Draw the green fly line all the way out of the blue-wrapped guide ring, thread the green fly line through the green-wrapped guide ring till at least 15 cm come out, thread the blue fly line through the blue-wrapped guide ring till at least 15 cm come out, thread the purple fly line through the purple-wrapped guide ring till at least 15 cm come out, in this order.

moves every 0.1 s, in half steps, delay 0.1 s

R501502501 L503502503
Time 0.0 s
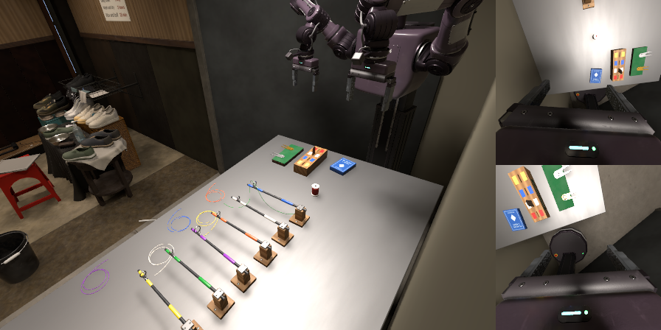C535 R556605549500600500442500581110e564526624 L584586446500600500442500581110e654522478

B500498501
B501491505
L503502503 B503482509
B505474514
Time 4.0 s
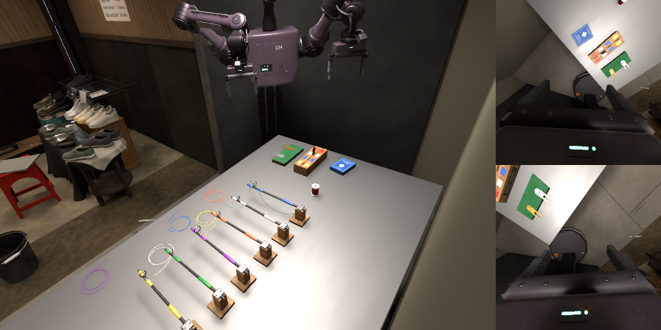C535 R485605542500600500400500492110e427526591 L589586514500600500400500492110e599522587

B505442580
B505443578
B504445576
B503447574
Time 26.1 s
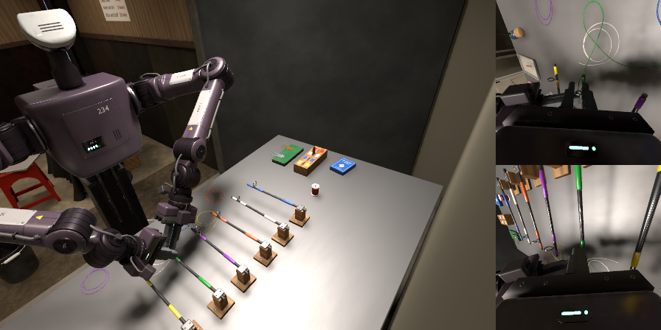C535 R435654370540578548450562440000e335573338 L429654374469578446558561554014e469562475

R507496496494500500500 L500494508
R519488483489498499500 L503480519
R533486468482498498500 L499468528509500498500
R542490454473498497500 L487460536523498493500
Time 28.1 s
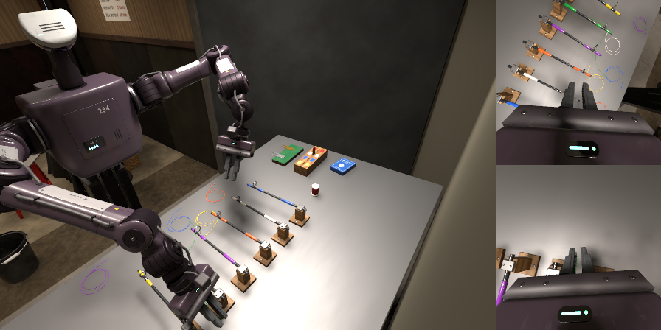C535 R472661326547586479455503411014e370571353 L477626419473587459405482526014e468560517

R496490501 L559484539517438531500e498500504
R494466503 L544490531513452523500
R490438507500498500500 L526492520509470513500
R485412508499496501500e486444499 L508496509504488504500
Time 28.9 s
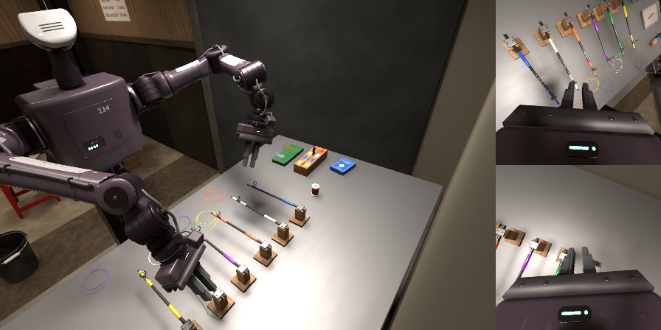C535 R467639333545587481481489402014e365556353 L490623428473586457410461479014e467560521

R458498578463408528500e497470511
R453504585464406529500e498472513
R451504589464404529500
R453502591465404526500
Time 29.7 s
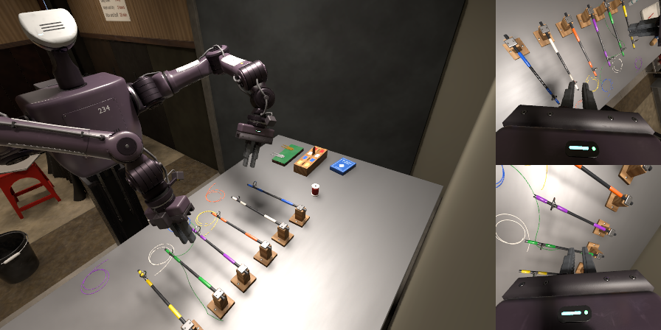C535 R448638370530595489594469489014e362541359 L490623427473586458410461479014e467560521

R451506589476400521500e515460546
R451506589476400521500e517464552
R453512588482400519500e516470550
R454518587488398516500e512476543
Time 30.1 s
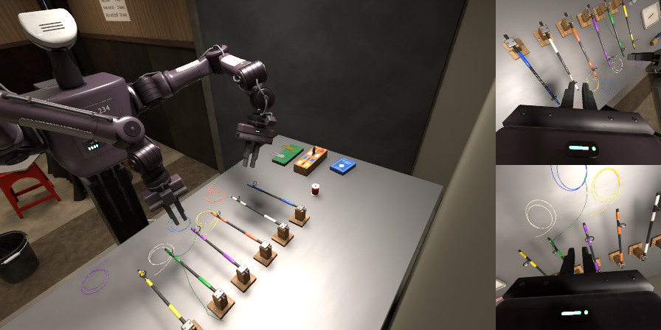C535 R439639387522597491583487555014e365532369 L490623427473586458410461479014e467560521

R454522587492396515500e514482539
R453524585494396514500e518486541
R453526585494398514500e520488546
R454528587494396514500e525490555
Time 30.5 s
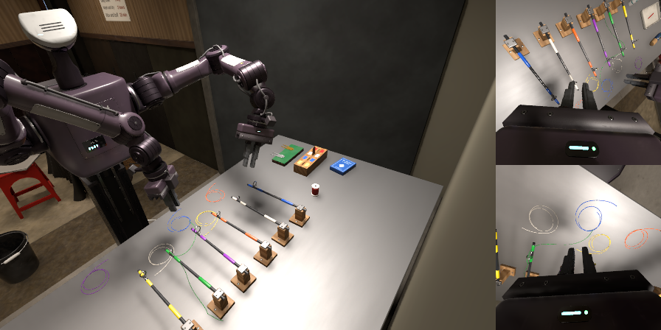C535 R428644409514599498509501600014e368527379 L490623427473586458410461479014e467560521

R457528581494398514500e525492561
R459528571495400512500e529504547 L497500500
R463534560495412510500e533522524
R471542548497432508500e539538508
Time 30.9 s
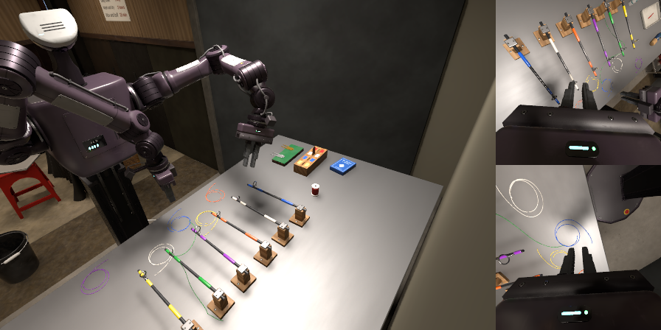C535 R421649425505600500444503583014e374526391 L490623428473586457410461479014e467560520

R481546530500452506500e538546498
R491548514501468504500e532546490
R496538501501482501500e522536488
R497518500e509516492
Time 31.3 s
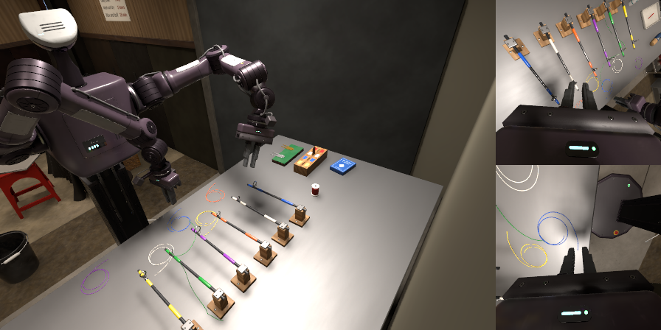C535 R416660432499600500415500552014e382536391 L490623427473586458410461479014e467560520

hold
hold
hold
hold
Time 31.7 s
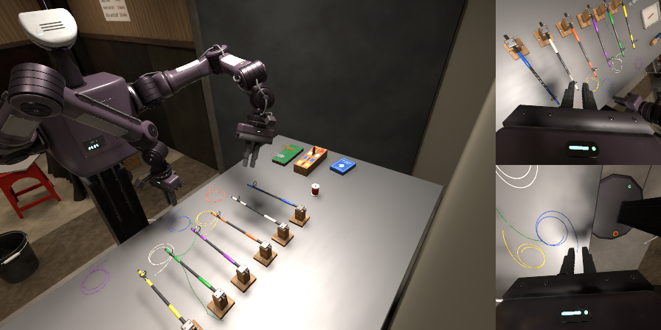C535 R416661432500600500414500551014e383538390 L490623427473586457410461479014e467560520

hold
R497502497 L496502498
hold
R496502498 L494500500
hold
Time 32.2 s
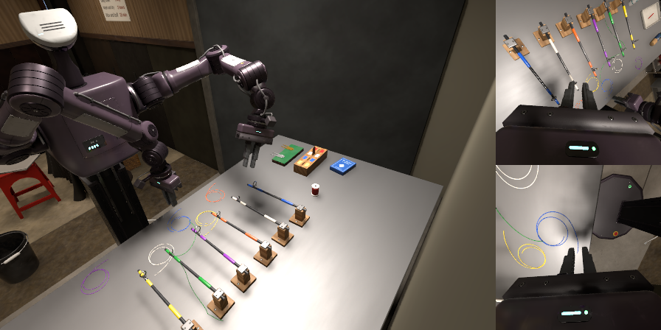C535 R417661432500600500414500552014e383538390 L490623427473586458410461479014e467560520

hold
R493520495500490500500e506518492
R492540491500482500500e515536484
R493542490499486499500e517542480
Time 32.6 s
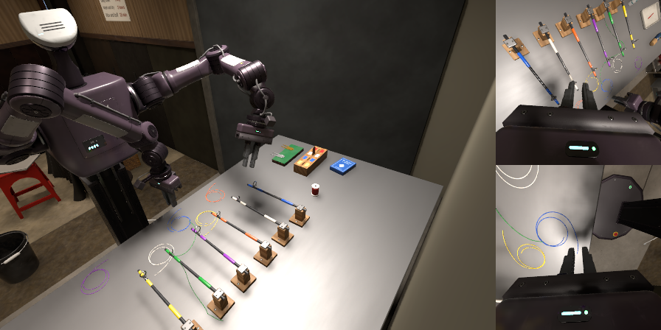C535 R416663431500600500413500549014e384540389 L490623427473586457410461479014e467560520

R495536494499490499497e514540479
R496532498500494500496e511536482
R497526500e509528489
R497514500
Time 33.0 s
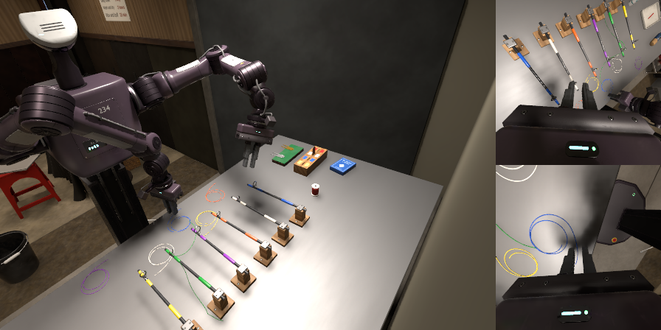C535 R415671430500600500409500541014e387549385 L490623427473586458410461479014e467560520

R496506501
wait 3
R496504501500500500503
hold
hold
R496504501500500500497
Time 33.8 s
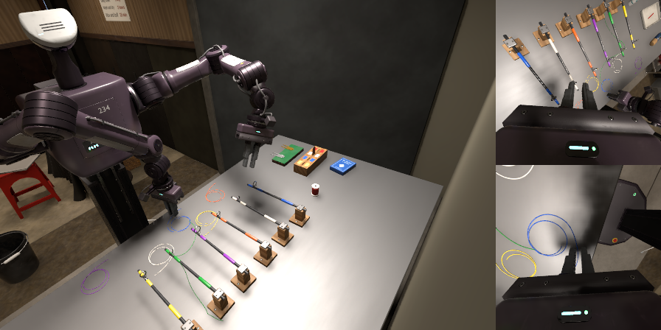C535 R415672430500600500409500541010e388550384 L490623427473586458410461479014e467560520

hold
R494504500500500500497
hold
R497506500500500500497
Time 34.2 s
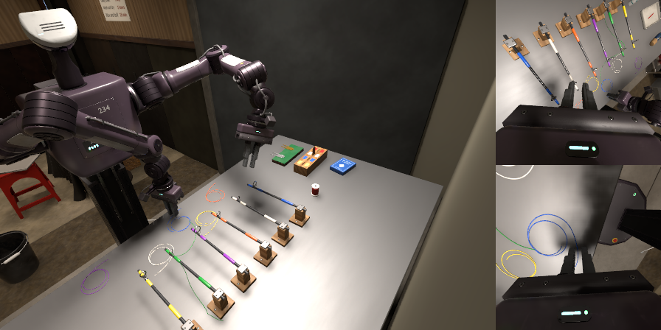C535 R415672430500600500409500541006e388550384 L490623427473586458410461479014e467560520

hold
hold
R497506500500500500497
hold
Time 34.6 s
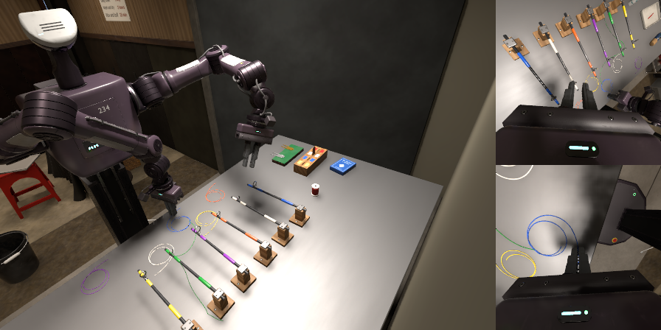C535 R415672430500600500409500541002e388550384 L490623427473586457410461479014e467560520

hold
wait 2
R497504500500500500497
hold
hold
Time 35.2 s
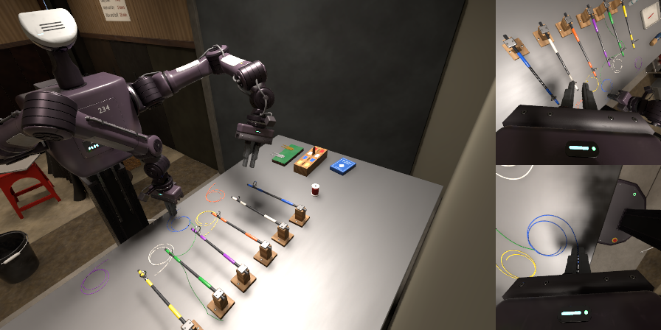C535 R415672430500600500409500541002e388550384 L490623427473586458410461479014e467560520

R497502500500500500508e499504496
R497498500e498508489
R497482500501504499500e491504478
R499462501503508497500e482488474
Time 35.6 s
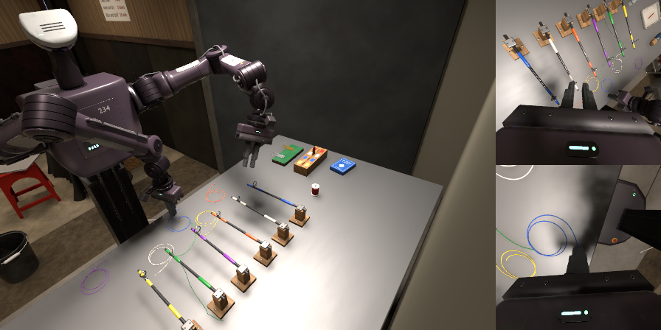C535 R415672430500600500409500541000e387551383 L490623427473586458410461479014e467560520

R506432500506514497500
R517406501510524496500
R528396499516532497500
R538394498519536497500
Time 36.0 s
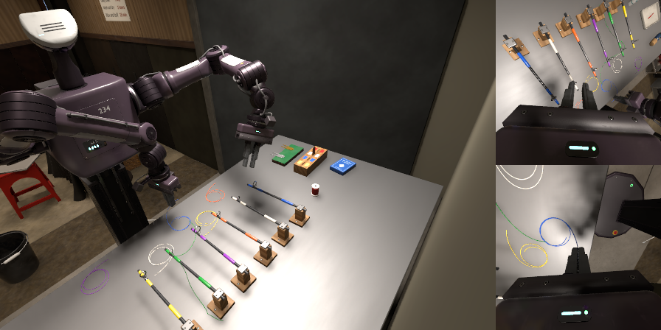C535 R417658430502600505414500552001e381546376 L490623427473586457410461479014e467560520

R543390497519538497500
R543390499520538498500
R543390499520538498500
R544390498519538497500
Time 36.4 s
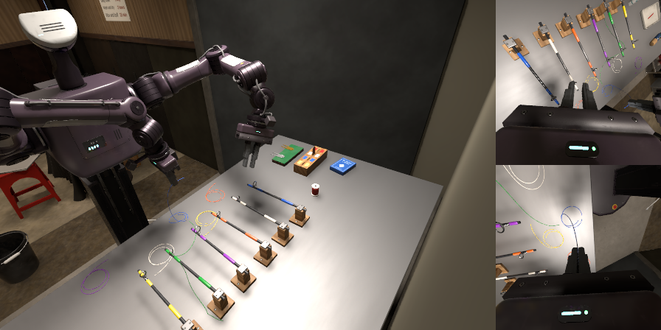C535 R427633429508598518432492573001e370540367 L490623427473586458410461479014e467560520

R543390497519538497500e469478490
R543390497521538497500e473478494
R543390497521538497500
R543392497519538497500
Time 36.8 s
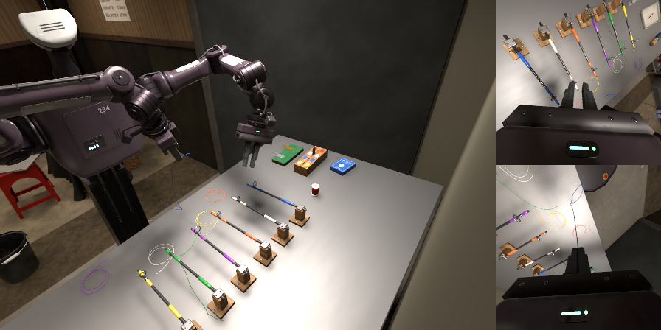C535 R437608429517594529456481588001e363535364 L490623427473586457410461479014e467560521

R543392497519538497500
R541398498519536497500
R533414497516530497500
R524436497511522498500
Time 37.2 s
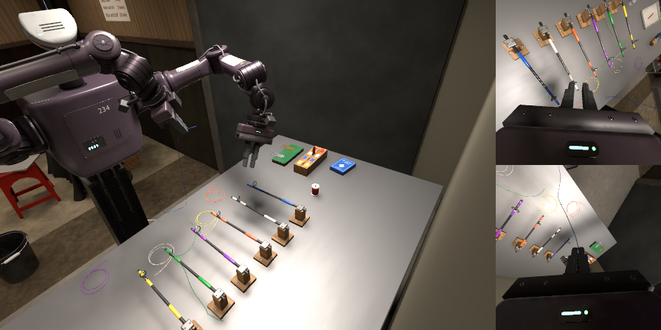C535 R446587428527590535479470593001e360532365 L490623427473586458410461479014e467560521

R511466498
R500492500501504499500
hold
hold
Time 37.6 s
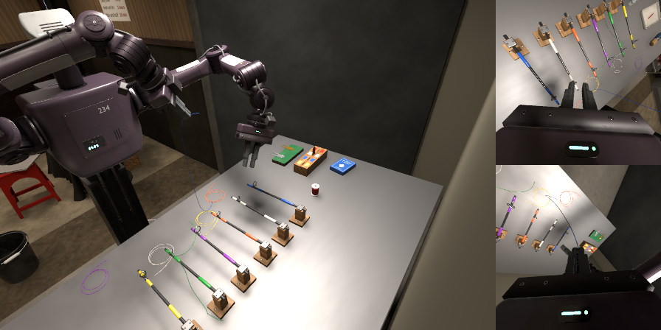C535 R451575427533587538491463593001e360530367 L490623427473586457410461479014e467560521

hold
R497502500
hold
hold
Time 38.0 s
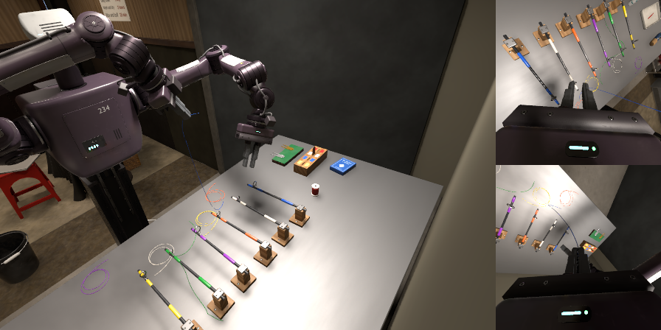C535 R451575427533587537492463593001e360530367 L490623427473586458410461479014e467560521

hold
hold
hold
hold
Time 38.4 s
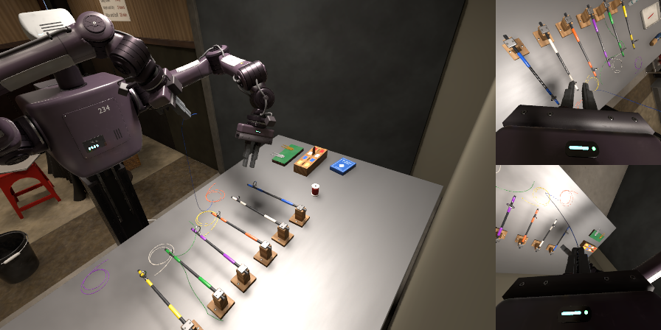C535 R451575428533587537492463593001e360530367 L490623427473586458410461479014e467560521

hold
R498500504
R513502518504504499500 L500504503500498503500
R531502537511510498500 L507510507501494504500
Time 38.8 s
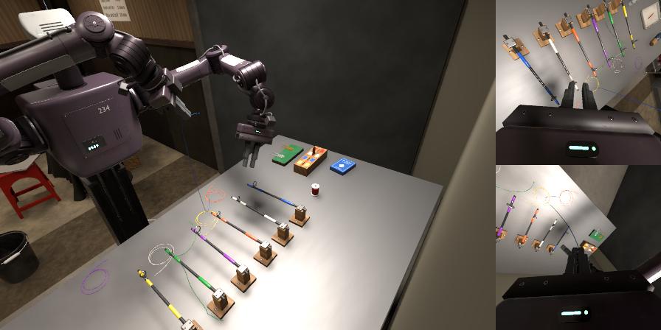C535 R451575428533587537492463593001e360530367 L490623427473586458410461479014e467560521

R553502559521518497500 L512514511503492506500
R570502577526522496500 L516516512501490507500
R576502585529524496500 L519520515502488509500
R579504588530526495500 L522524518505486512500
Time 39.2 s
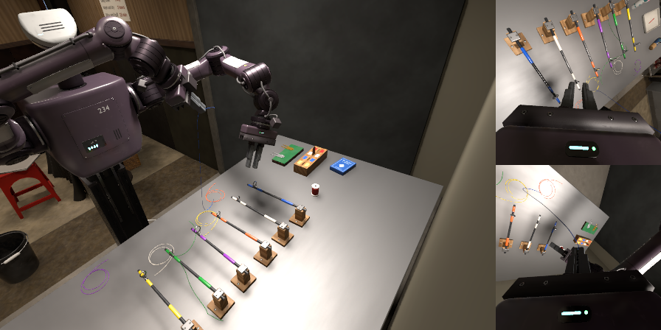C535 R463575440539580545502451587001e370535371 L493625429471585457413457474014e467561521

R572526580529528496500 L523526520505484514500
R562552566526528499500 L527528521505480514500
R536584537514522501500 L529530523505480514500
R511608509504514504500e523546501 L526530520503480516500
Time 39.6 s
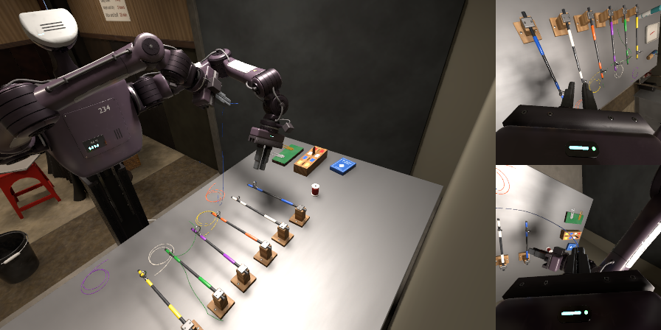C535 R478579456549571551515436575001e383545379 L498630433468584456421451464014e468563519

R495618494498508507500 L520530517505480514500
R488620489498508507500 L515528514505482514500
R488618489498508507500 L511526512504486513500
R489620488497508508500 L507526510502488509500
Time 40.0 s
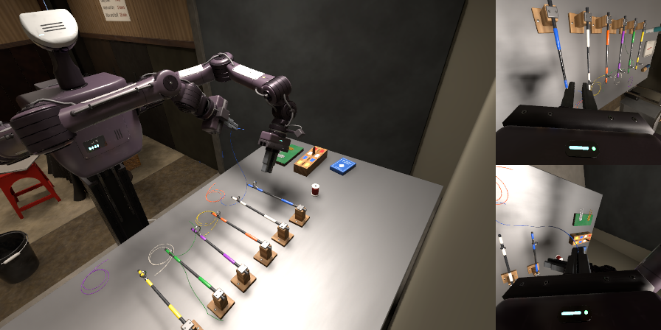C535 R481603458551572548526434571001e386556377 L504637437465582454434444451014e469566517

R489618491497508508500 L500526506503490506500
R489616491497506508500 L494526505503492506500
R494606487498506507500e512540511 L489526499503494506500
R498592483498506507500e509536510 L485526498503494506500
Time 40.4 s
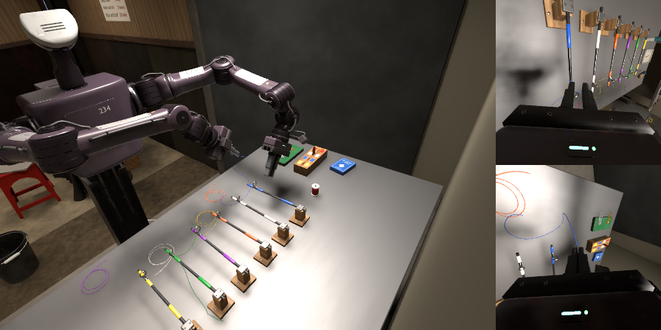C535 R479632456548576543535438570001e389568377 L506643439463580452443440444014e470569517

R505574482e508538509 L483522496503494506500
R514560482500502500500e508530512 L485520498501494504500
R518546481e508522512 L486518496501494504500
R517534482 L490514498
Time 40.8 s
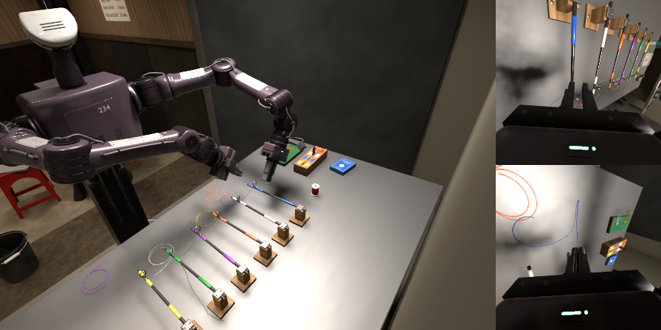C535 R481649452547578541539440570001e391576378 L503648438462579452449439440014e470571517

R509518489 L494506500
hold
hold
hold
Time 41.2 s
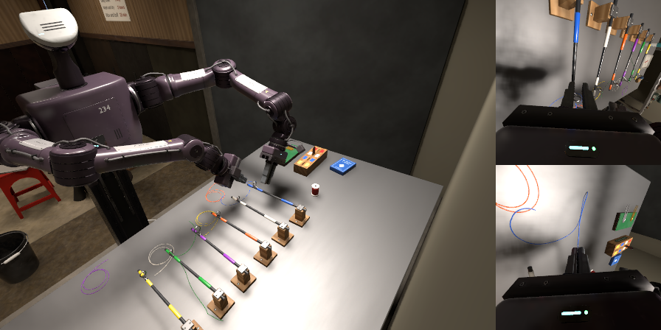C535 R484654450547578541539440570001e391579379 L502650438461579452450438439014e470572518

hold
hold
R506500495503508503500 L487504504
R510500491505516506500 L477506507
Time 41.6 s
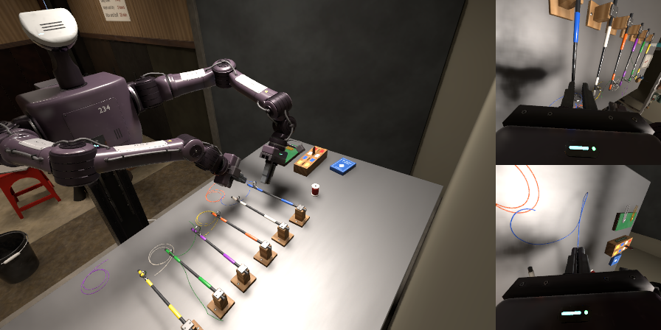C535 R484654449547578541540440569001e391579379 L502650438461579452450438439014e470572518

R510500491504514504500 L474506510500502500500
R510500491503508503500 L475508509
R511500488501504501500 L479508503
R512498486 L484508501
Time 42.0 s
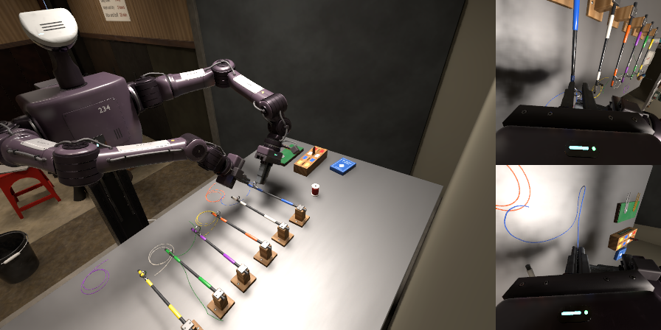C535 R487654447548579539548439563001e392580381 L497652440461579452450438439014e469573522

R513498488 L487510498
R510498491 L487510498
R505500493
hold
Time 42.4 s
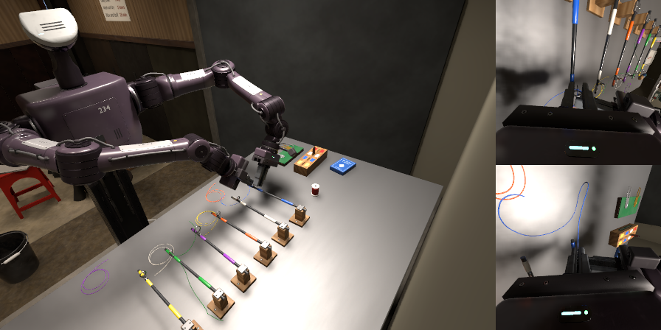C535 R490653445548579539548439563001e392580382 L495653440461579452450438439014e468574523

R497500500
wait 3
L497502500500500500497
L497502500500500500496
hold
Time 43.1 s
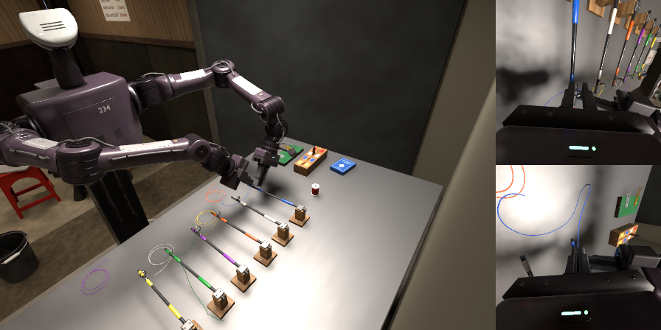C535 R490653445548579539548439563001e392580382 L495653440461579452450438439014e468574523

hold
L496500501500500500497
hold
L497500500500500500497
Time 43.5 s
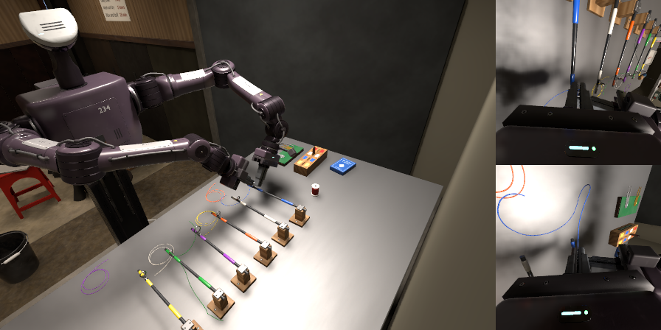C535 R490653445548579539548439563001e392580382 L495654440461579452450438439004e468574523

hold
R496500498500500500513
hold
hold
hold
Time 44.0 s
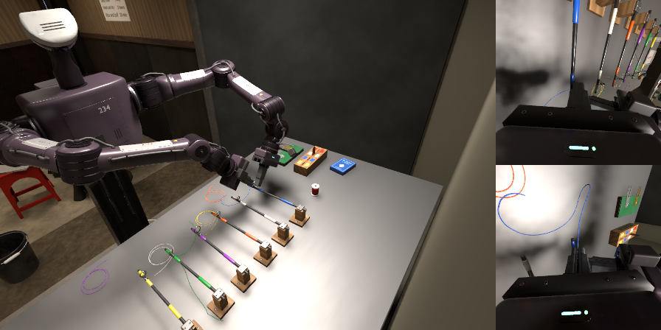C535 R490653445548579539548439563001e392580382 L495654440461578452450438439000e468574523

hold
hold
R490492498 L505496493500500494500
R481478493 L519490483501502489500
